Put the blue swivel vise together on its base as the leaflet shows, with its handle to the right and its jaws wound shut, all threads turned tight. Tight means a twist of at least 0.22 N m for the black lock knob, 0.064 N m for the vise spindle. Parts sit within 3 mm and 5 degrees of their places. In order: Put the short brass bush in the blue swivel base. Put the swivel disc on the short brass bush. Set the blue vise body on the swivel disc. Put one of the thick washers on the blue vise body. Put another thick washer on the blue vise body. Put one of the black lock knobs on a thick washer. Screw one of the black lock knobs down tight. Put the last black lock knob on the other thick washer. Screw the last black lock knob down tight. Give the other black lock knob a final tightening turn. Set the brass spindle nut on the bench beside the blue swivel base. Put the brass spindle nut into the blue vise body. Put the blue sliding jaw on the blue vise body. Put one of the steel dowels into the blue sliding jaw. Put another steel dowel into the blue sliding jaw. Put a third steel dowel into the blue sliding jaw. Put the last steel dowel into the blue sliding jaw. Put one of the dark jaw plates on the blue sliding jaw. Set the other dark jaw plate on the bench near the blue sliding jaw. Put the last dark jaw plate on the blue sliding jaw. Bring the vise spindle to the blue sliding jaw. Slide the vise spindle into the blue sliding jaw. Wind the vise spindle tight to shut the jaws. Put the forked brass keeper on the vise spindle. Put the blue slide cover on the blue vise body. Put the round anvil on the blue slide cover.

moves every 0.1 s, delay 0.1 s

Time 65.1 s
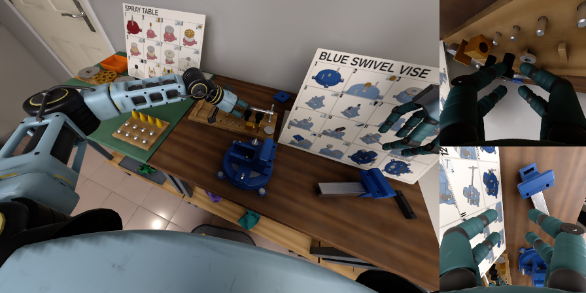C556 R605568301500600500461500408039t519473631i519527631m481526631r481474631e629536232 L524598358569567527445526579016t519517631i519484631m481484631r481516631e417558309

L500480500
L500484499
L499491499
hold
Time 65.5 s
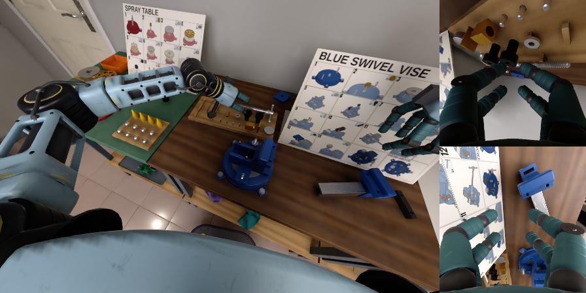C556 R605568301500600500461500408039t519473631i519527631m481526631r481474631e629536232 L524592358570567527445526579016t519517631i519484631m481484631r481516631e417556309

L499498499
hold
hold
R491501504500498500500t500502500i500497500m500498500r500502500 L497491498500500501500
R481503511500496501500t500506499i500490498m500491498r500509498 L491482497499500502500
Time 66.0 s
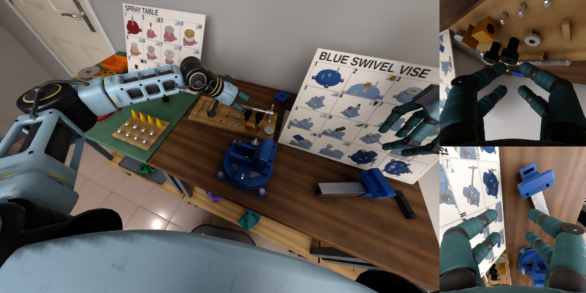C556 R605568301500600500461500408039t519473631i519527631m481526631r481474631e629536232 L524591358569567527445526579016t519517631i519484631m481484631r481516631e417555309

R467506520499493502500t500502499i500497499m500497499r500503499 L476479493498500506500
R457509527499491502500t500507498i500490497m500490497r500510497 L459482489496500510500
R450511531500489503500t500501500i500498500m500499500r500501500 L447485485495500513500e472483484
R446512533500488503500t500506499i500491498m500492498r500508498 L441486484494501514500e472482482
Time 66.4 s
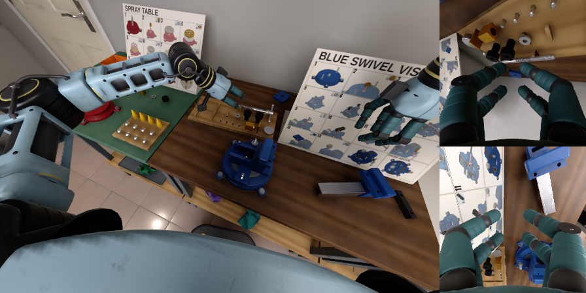C556 R593571309498600499470498405026t519478630i519520630m481520629r481481629e626532240 L514585356563573525442524578016t519517631i519484631m481484631r481516631e413552307

R445512534500488504500t500498502i500503502m500504502r500496502 L440486483494501515500
R445512534500488504500t500498501i500504502 L440487483494500515500
R446511535501488504500t500497501i500506502e471492546 L440487483494500516500
R446512534501488504500e468493544 L440487483494500516500
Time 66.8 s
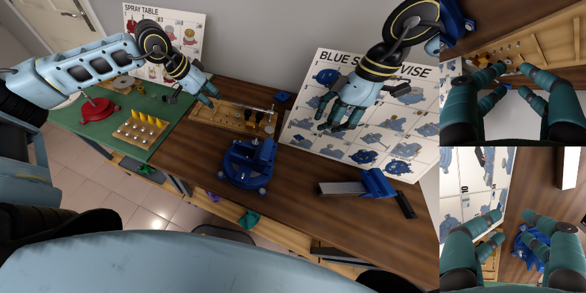C556 R573575322495600497485496401026t519478631i519520631m481521630r481479630e619527256 L492580350550585520439518577016t519517631i519484631m481484631r481516631e402546300

R446512534501488504500 L440487482493501516500
R446512534501487504500 L440488482493501516500
R446512535502487504500 L441488483493500516500
R446512535502488504500 L441488483494500516500
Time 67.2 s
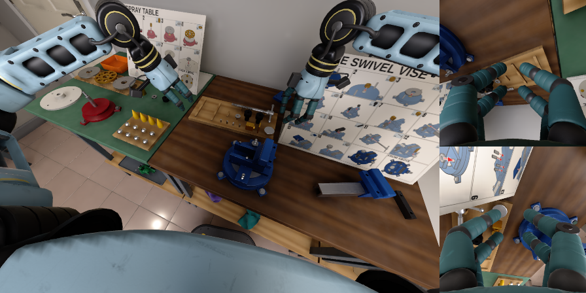C556 R554580334491599495500495400029t519477631i519522631m481522631r481478631e606526273 L471576343533594512436512576016t519517631i519484631m481484631r481516631e395543292

R446512534502488504500 L441487483494500516500
R447512534502488504500 L441487483494500516500
R447512534502488504500 L443488483494500515500
R448512534502489504500 L447489484494500514500
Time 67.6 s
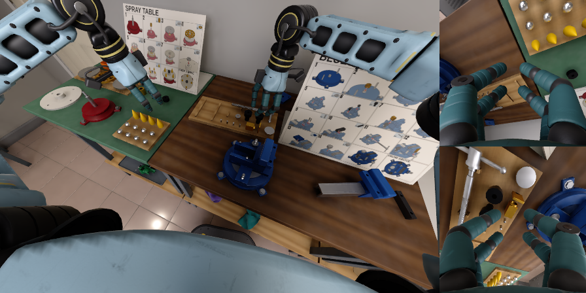C556 R534585347488599494516496401029t519477631i519522631m481522631r481478631e588530286 L449572337515599506434505575016t519517631i519484631m481484631r481516631e389543284

R454514529502490504500 L457491487495500512500
R464517523502492504500 L469493490496500509500
R478520514502495502500 L483495494498500506500
R490520507502497501500
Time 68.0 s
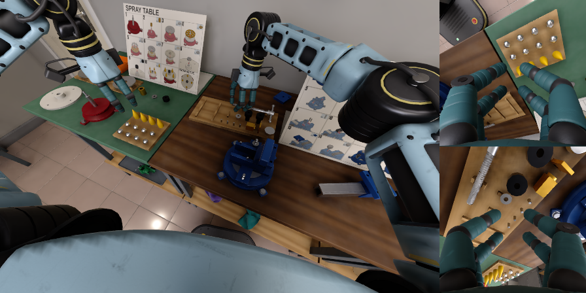C556 R520590356484598493527497404029t519477631i519522631m481522631r481478631e566538293 L435569333503600501434501575016t519517631i519484631m481484631r481516631e387543279

R498514501
hold
hold
hold
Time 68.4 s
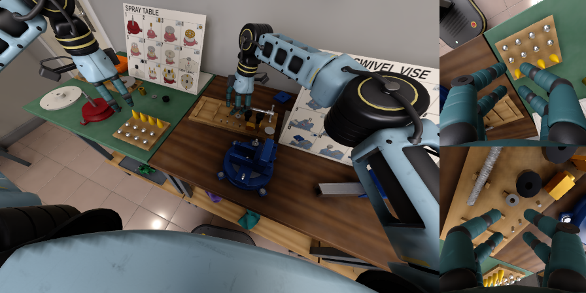C556 R517595358484598494530499404029t519477631i519522631m481522631r481478631e561541293 L433569333500600500434500575016t519517631i519484631m481484631r481516631e386543279

R500499499
hold
L502500499
L503499498
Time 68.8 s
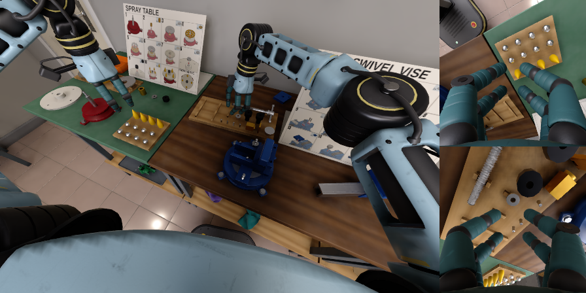C556 R517595358484598494529499404029t519477631i519522631m481522631r481478631e561541293 L433569333500600500434500575016t519517631i519484631m481484631r481516631e386543279

hold
hold
hold
R502507498
R503514497
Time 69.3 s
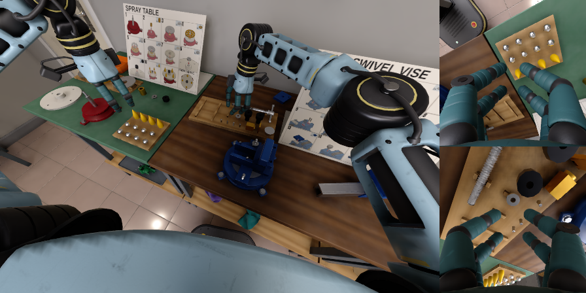C556 R517595358484598494529499404029t519477631i519522631m481522631r481478631e561541293 L433569332500600500434500575016t519517631i519484631m481484631r481516631e387543279

R503519497
R502519498
R501518498
R501515498
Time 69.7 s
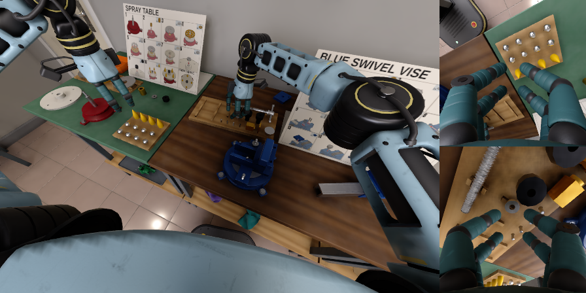C556 R517601358484598494530499404029t519477631i519522631m481522631r481478631e563544293 L433569332500600500434500575016t519517631i519484631m481484631r481516631e386543279

R501509498
hold
hold
R501500498t500505500i500494500m500495500r500505500
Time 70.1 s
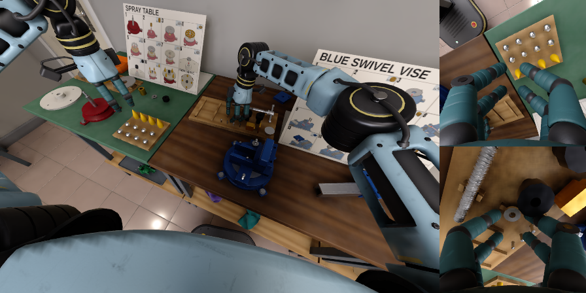C556 R517605358484598494529499404029t519477631i519522631m481522631r481478631e563546294 L433569332500600500434500575016t519517631i519484631m481484631r481516631e387543279

hold
Rt500505500m500495500
Rt500505500i500495500m500495500r500505500
Rt500499500i500499500m500495500r500505500
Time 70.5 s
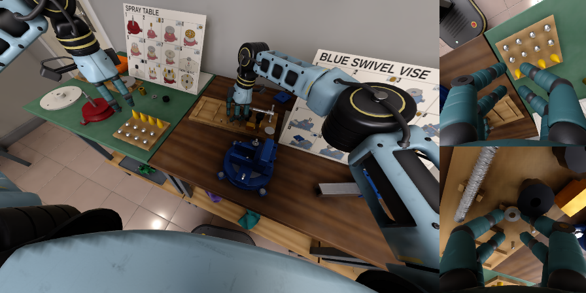C556 R517605358484598494529499404020t519482631i519518631m481518631r481481631e563546294 L433569333500600500434500575016t519517631i519484631m481484631r481516631e387543279

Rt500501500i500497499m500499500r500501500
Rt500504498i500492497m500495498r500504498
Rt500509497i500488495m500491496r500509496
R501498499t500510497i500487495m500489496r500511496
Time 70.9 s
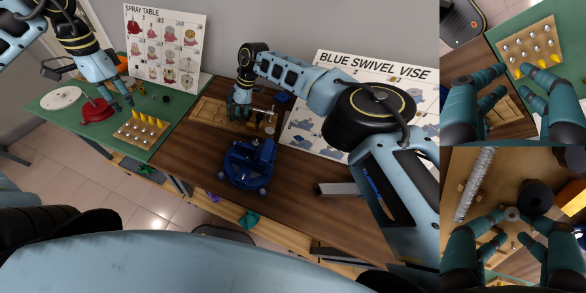C556 R517606358484598494529499404018t519482631i519516631m481513630r481486630e563546294 L433569333500600500434500575016t519517631i519484631m481484631r481516631e387543279

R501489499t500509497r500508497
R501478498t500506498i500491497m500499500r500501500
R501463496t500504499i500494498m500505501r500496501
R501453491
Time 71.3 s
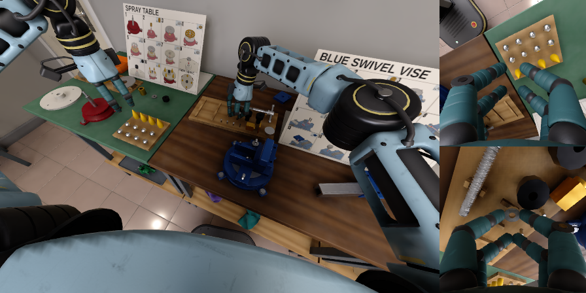C556 R517602358484598494529499404016t519483631i519516631m481506628r481492628e563544293 L433569332500600500434500575016t519517631i519484631m481484631r481516631e387543279

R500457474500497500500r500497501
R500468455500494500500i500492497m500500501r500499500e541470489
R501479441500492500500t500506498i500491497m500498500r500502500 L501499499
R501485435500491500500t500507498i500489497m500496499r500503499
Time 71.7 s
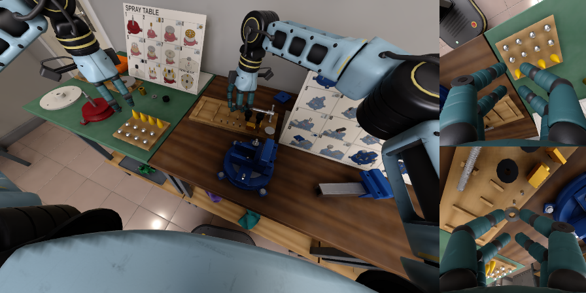C556 R517586348484599494533500406017t519483631i519516631m481510629r481489629e571535291 L433569332500600500434500575016t519517631i519484631m481484631r481516631e387543279

R500488434499490500500t500508498i500488496m500495498r500504499
R499489435499490500500t500508497i500487495m500495498r500504498
R500490435499490500500t500509497i500486494m500496498r500504498
R500489435499491501500i500486495
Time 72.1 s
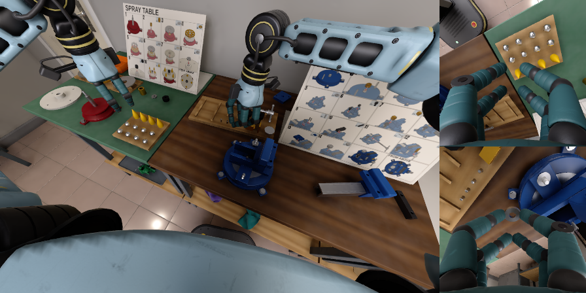C556 R517582325485599494544501410016t519484631i519516631m481506628r481492628e586527285 L433568333500600500434500575016t519517631i519484631m481484631r481516631e386543280

R500489435498491501500t500508497
R500490435498491501500
R500493436498490500500
R500499441499491500500e511493489
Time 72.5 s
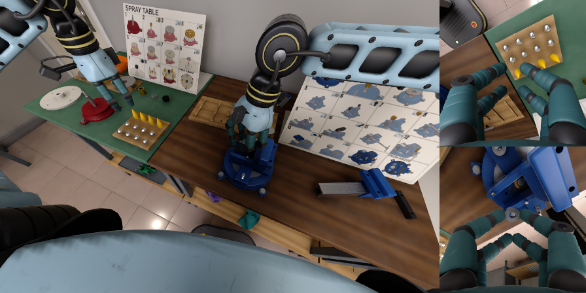C556 R517578302485599492554501416016t519484631i519516631m481506627r481493627e595523279 L433568333500600500434500575016t519517631i519484631m481484631r481516631e386543280

R500515457499494500500e507499495
R500530476499496500500e503507502
R500535490
R500530496
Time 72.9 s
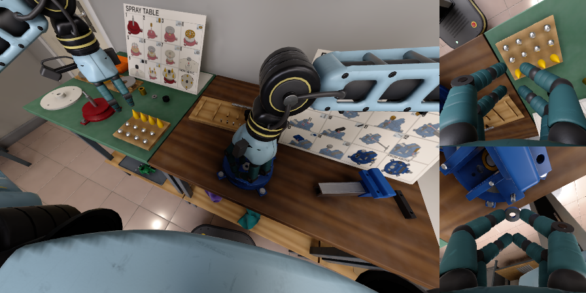C556 R517585289486599491560501420016t519484631i519516631m481506627r481493627e599523277 L433568333500600500434500575016t519517631i519484631m481484631r481516631e387543280

R501518498
R501508498
Rt500505499i500490497m500502501r500499501
Rt500503499i500493498m500505502r500495502
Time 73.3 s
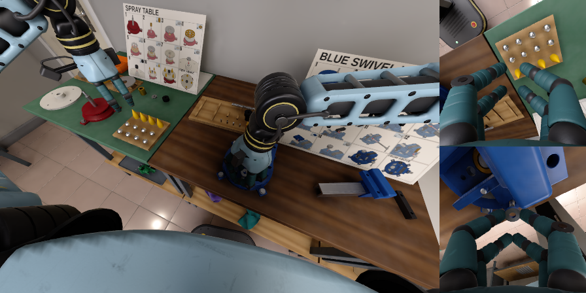C556 R517591288486599490560500420016t519484631i519516631m481506627r481493627e598526278 L433569333500600500434500575016t519517631i519484631m481484631r481516631e386543280

hold
hold
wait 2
R502500499
hold
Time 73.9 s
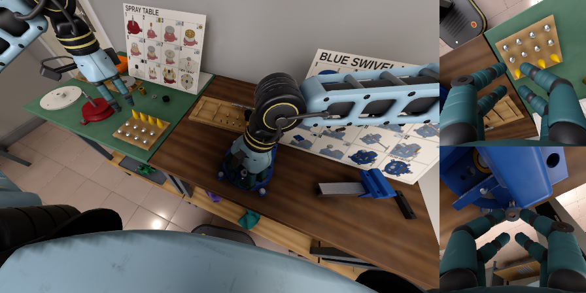C556 R516591288486599490560500420017t519483631i519516631m481511629r481488629e598526278 L433568333500600500434500575016t519517631i519484631m481484631r481516631e386543280

hold
hold
hold
R500502499498500501500
R500504499497500502500
